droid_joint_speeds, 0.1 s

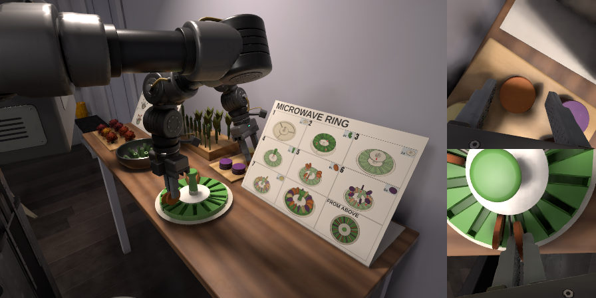R joints 88 2 -117 124 -68 -16 6, 328 -64 73, 0 0 -100, 41 -91 0, 6. L joints 82 10 -111 61 -45 6 -95, 661 62 57, 19 -32 -93, -87 -50 0, 60. Torso joints 807. Base. Camera 206 -695 497, 37 83 -43, 91 -42 -4

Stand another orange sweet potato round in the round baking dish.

[-0.07, 0.00, -0.04, -0.08, 0.02, -0.05, -0.07, 0.95, -0.05, -0.04, -0.03, -0.12, 0.04, 0.04, -0.05, 0.45, -0.002, 0.000, 0.000, 0.00]
